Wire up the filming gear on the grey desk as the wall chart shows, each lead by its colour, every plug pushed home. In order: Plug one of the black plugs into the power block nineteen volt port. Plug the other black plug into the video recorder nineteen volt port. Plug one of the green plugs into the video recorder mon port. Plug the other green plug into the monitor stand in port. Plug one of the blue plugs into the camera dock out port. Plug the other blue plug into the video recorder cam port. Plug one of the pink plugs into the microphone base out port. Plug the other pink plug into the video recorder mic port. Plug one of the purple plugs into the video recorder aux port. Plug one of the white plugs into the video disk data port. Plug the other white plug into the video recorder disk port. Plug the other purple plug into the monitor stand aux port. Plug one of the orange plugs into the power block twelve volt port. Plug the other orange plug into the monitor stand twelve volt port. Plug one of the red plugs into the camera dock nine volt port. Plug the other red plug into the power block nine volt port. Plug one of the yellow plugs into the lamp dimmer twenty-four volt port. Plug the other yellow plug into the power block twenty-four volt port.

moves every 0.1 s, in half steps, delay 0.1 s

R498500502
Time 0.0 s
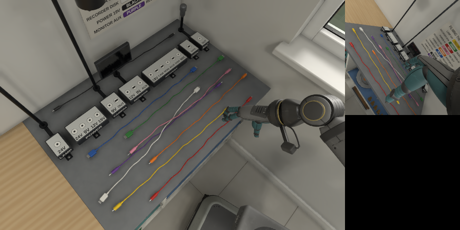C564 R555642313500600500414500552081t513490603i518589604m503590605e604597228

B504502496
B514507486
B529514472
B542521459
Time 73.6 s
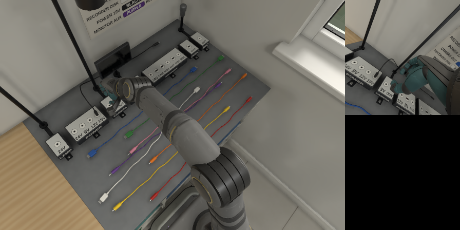C564 R451666349478598502434484574017t522516600i517553596m505537572e526603270

Rt509482502i501519503m500510511
Rt510485499i501520502m500512511
Rt511489497i501520499m500513510
Rt513491496i502520497m500514509
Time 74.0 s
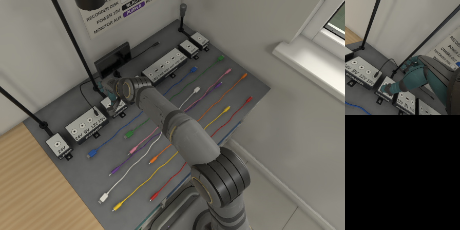C564 R451666349478598502434484574053t533496603i518575600m504549587e526603270

Rt514494495i502520495m500516507
Rt515497494i502517494m500517506
Rt517500493i501513496m500518504
Rt517502492i501509497m500518502
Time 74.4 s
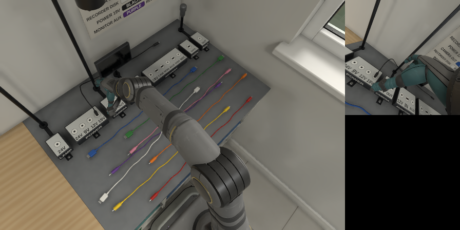C564 R451666349478598502434484574081t550489597i520598595m504568596e526603270

Rt516503491i500507498m500515502
Rt515504490i500506497m500511502
Rt514504490i500506497m500508502 B501495500
Rt511503491i500506497m500507502 B501486500
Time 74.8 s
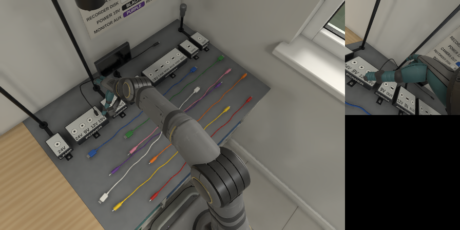C564 R451666349478598502434484574081t570493586i521608592m504586599e526603270

Rt510503491m500507502 B500475500
Rt511504489i501505497m500507501 B500464500
Rt510505489i501504497m500507501 B500454500
Rt510505489m500507500 B500446500
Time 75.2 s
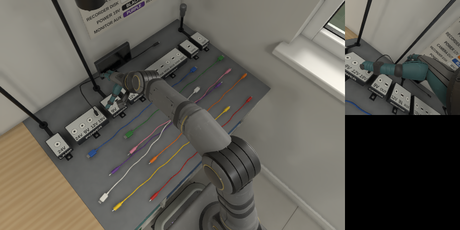C564 R459666356478598502434484574081t584497574i521615588m504595601e532603276

Rt509506487i500501499m500507500 B500439500
Rt508506488m500507499 B500433500
Rt508507487m500507499 B500428500
Rt506506488m500507499 B500426500
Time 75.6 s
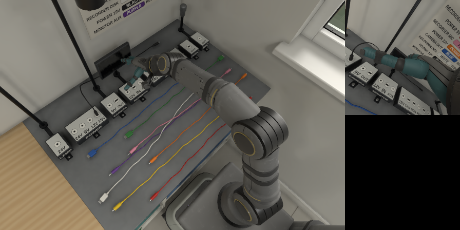C564 R477666374478598502434484574081t595504559i522616586m504604601e548603293

Rt506507485m500506499 B500425500
Rt505507484 B500426500
Rt504507485 B500428500
B500432500
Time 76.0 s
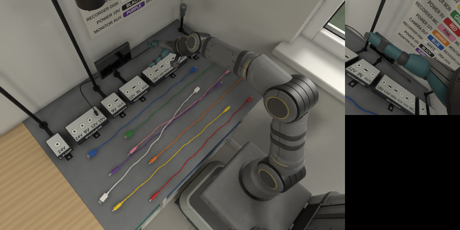C564 R498666395478598502434484574081t602512541i522616586m504611600e570603313

B500438500
B500445500
B500453500
B500463500
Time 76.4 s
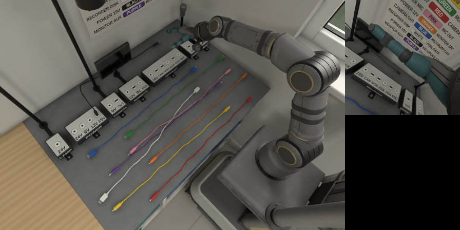C564 R515666411478598502434484574081t604515534i522616586m504611600e588603331

B500473500
B500484500
hold
hold
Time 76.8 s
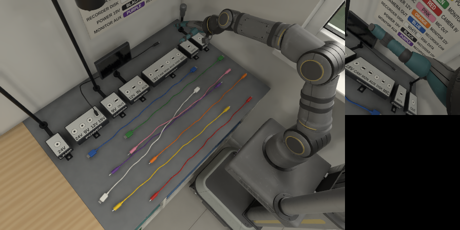C564 R522666418478597501434484574081t604515534i522616586m504611600e596603339

hold
hold
hold
R492514505
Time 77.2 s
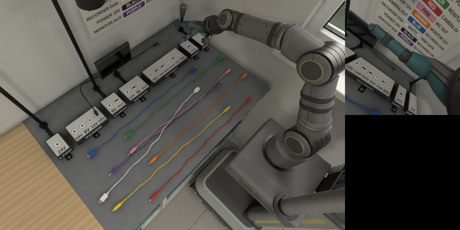C564 R522666418478598502434484574081t604515534i522616586m504611600e596603339

R481532511
R469558518
R456580523
R445600530500498502500
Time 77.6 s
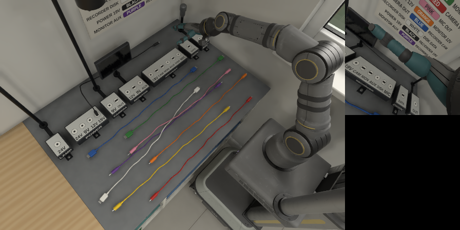C564 R519671420478598501434484574081t604516534i522616586m504611600e595605342

R435616535
R428622544502500502500
R424620550504502502500
R427604554
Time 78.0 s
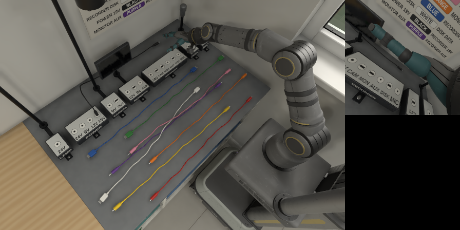C564 R510687425478597501434484573081t604516534i522616586m504611600e587614351

R434584553504502502500
R446562546
R459542537
R474524524
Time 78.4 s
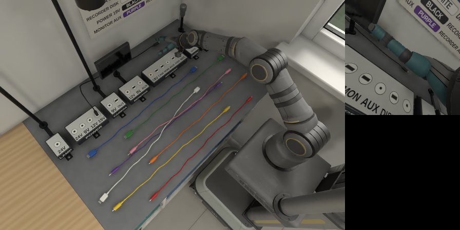C564 R500700433477597502435483574081t604516534i522616586m504611600e578630358

hold
hold
hold
hold
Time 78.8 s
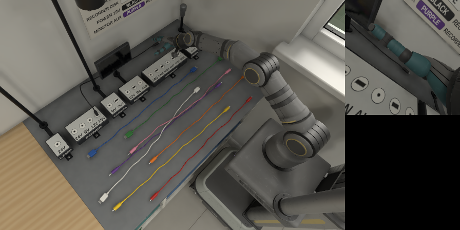C564 R497703435477597503435482574081t604516534i522616586m504611600e575636360

hold
hold
hold
hold
R502498502
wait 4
R498504504
R491510509
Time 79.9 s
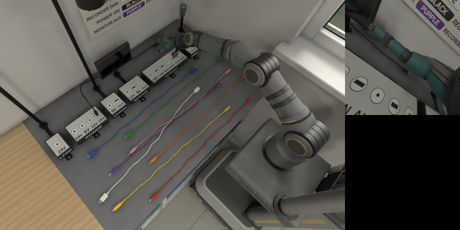C564 R498703435477597503435482574081t604516534i522616586m504611600e575637360

R485520517
R480528523
R476536526502502502500
R476542528
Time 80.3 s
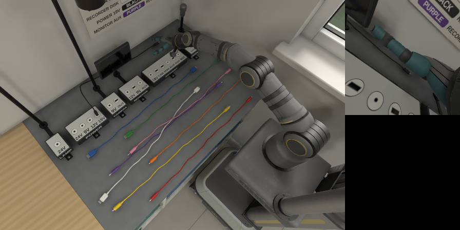C564 R495705438477597503435482574081t604516534i522616586m504611600e574642361

R480546523
R487544515
R491538507
R498528502
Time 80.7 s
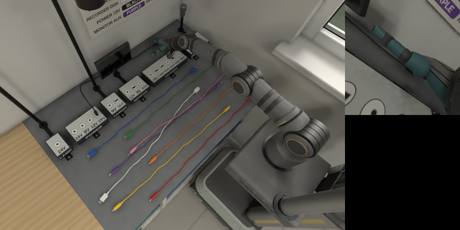C564 R493712441476597504436481574081t604516534i522616586m504611600e572656362

R504518496
R513508487
R522502482
R526500476
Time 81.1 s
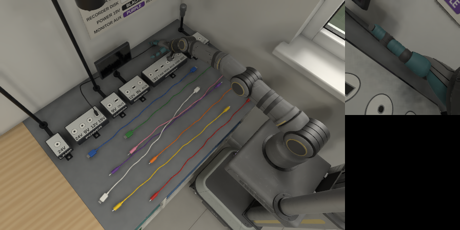C564 R493715441476597504436481574081t604516534i522616586m504611600e572658362

R526498474
R526498472
R526498472
R526498476
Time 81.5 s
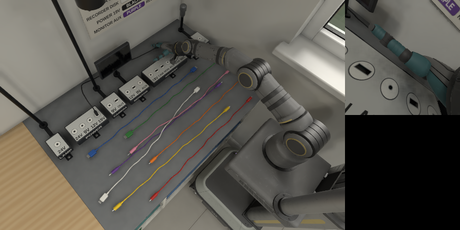C564 R497715437476597504436481574081t604516534i522616586m504611600e574646362

R515490483
R507482492
R500464500
R500448504498502500500
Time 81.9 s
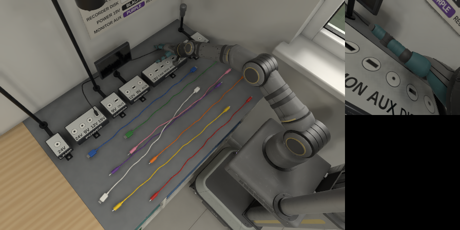C564 R499714434476597504436481574081t604516534i522616586m504611600e576640362

R501442514490510505500
R504442522479518510500
R505446533471526514500
R505448535467530515500
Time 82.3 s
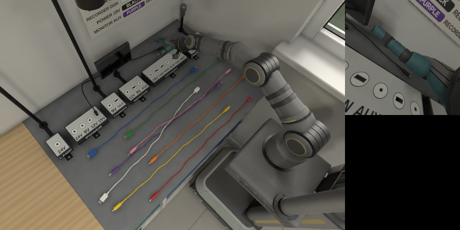C564 R499706436473596500440483578081t604516534i522616586m504611600e576637361

R505450537465532517500
R505452535467532515500
R504466526475524512500
hold
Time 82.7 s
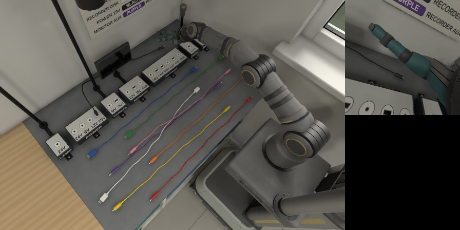C564 R500698441464593488455494589081t604516534i522616586m504611600e575641362

hold
R502496502
hold
hold
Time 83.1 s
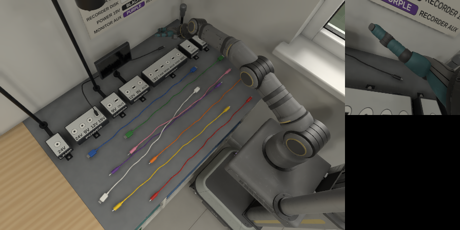C564 R500697442462591486459497591081t604516534i522616586m504611600e575644363

hold
Rt497494512i498496503m499493503
Rt483483536i495488510m499466506
Rt462476553i493479515m500437490
Rt438479553i493477514m502436466
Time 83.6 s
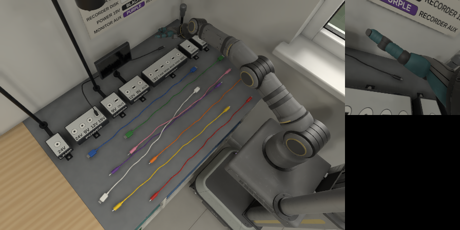C564 R500696442462591486459497591081t600509547i520612590m503601603e575644363

Rt425489537m502459462
Rm502485474
hold
Rm500498494
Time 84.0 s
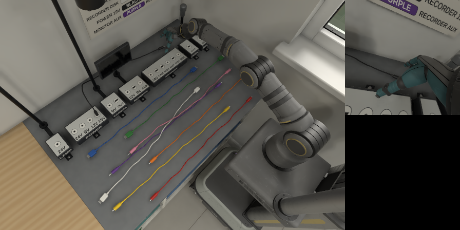C564 R500696442462591486459497591063t525488603i513590603m505537569e575644363

R500500500t495503501i500497501m500500495
R498502504498500506500t497508501i500492502
R497504508495502510500t498511501i500489501
R497506512493504517500t499511501i500488501
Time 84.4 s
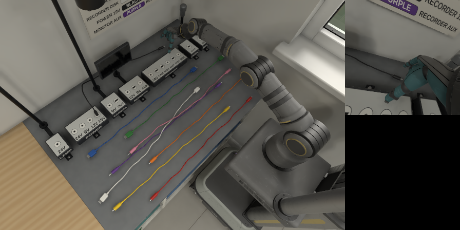C564 R500696442461591486459497591057t514492604i513586605m505536563e575644363

R497508514490508523500t500512500i500488500
R497510514488512529500t500511500i500488500
R497510516485516533500t500510500i500489500
R497510514485520535500t500511500i500489500
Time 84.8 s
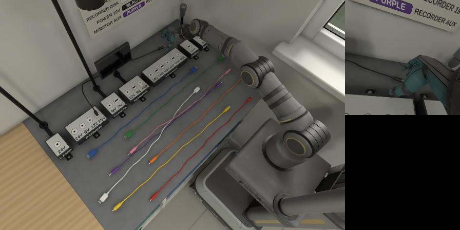C564 R499698444452586483462497592035t513506605i513571606m505537563e577646365

R497510514485524535500t500509500i500490500
R495510514490526529500t500509500i500495500
R495510514492524523500t500501499i500495499
R493510515495520516500t501515496i502482495m500500498
